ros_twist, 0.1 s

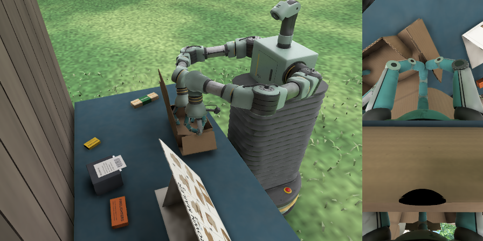R 524 -5 26, 4 39 -92, -82 53 19, 68, tips 0 -43 144, 36 21 145, -37 21 145. L 538 181 111, 1 15 -99, 9 99 15, 2, tips 0 15 132, 5 -1 133, -6 -1 132. Base. Camera 866 1004 853, -24 -76 -61, -95 32 -3

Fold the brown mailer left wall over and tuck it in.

right_twist: {linear: {x: 0.007, y: -0.012, z: 0.074}, angular: {x: 0.03, y: -0.01, z: 0.01}}
right_gripper: {position: 0.076}
right_thumb: {thumb_x: 0.000, thumb_y: 0.000, thumb_z: 0.000}
right_index: {index_x: 0.000, index_y: 0.000, index_z: 0.000}
right_middle: {middle_x: 0.000, middle_y: 0.000, middle_z: 0.000}
left_twist: {linear: {x: 0.001, y: 0.004, z: -0.008}, angular: {x: 0.03, y: 0.00, z: 0.01}}
left_gripper: {position: 0.000}
left_thumb: {thumb_x: 0.000, thumb_y: 0.000, thumb_z: 0.000}
left_index: {index_x: 0.000, index_y: 0.000, index_z: 0.000}
left_middle: {middle_x: -0.001, middle_y: -0.003, middle_z: 0.011}
cmd_vel: {linear: {x: 0.000, y: 0.000}, angular: {z: 0.00}}
